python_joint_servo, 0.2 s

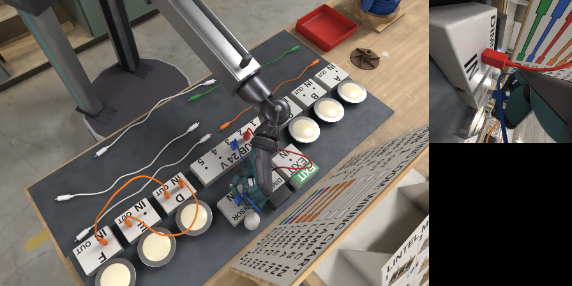R joints 21 75 321 -76 -58 22, 775 -485 76, -47 -77 -43, 85 -53 1, 0, tips 18 34 104, 19 60 104, 7 32 70, -7 29 66, -17 30 61. Torso joints 685. Base. Camera 832 -714 769, -22 44 -87, 88 47 1
arm.servo_j([0.367, 1.308, 0.321, -1.323, -1.010, 0.386])
arm.gripper.move(0.000)
arm.move_thumb(0.018, 0.034, 0.104)
arm.move_index(0.019, 0.060, 0.104)
arm.move_middle(0.007, 0.032, 0.070)
arm.move_ring(-0.007, 0.029, 0.066)
arm.move_little(-0.017, 0.030, 0.061)
torso.move(0.685)
base.move(0.000, 0.000, 0.000)

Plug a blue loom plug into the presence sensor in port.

arm.servo_j([0.362, 1.307, 0.322, -1.321, -1.009, 0.397])
arm.move_thumb(0.018, 0.042, 0.100)
arm.move_index(0.021, 0.051, 0.099)
arm.move_ring(-0.008, 0.029, 0.063)
arm.move_little(-0.015, 0.030, 0.063)
